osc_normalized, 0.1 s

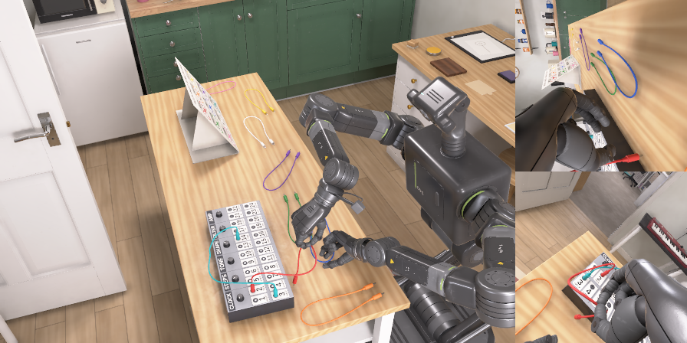R 526 71 192, 0 0 -100, 98 18 0, 0, tips 17 40 107, 19 51 108, 7 45 63, -11 43 56, -22 42 51. L 468 57 95, 69 -24 -68, 34 94 1, 24, tips 15 -28 124, 23 -67 125, 6 -66 125, -10 -40 66, -22 -39 60. Base. Camera 887 928 1213, -20 -75 -63, -95 31 -6

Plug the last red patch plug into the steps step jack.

[0.000, -0.001, -0.010, 0.000, 0.000, 0.000, 0.99, 0.000, 0.000, 0.000, 0.000, 0.000, 0.000, 0.000, 0.000, 0.000, 0.000, 0.000, 0.000, 0.000, 0.000, 0.000, 0.000, 0.000, 0.000, 0.000, 0.000, 0.000, 0.50, 0.000, 0.000, 0.000, 0.000, 0.000, 0.000, 0.000, 0.000, 0.000, 0.000, 0.000, 0.000, 0.000, 0.000, 0.000, 0.000, 0.000, 0.000]
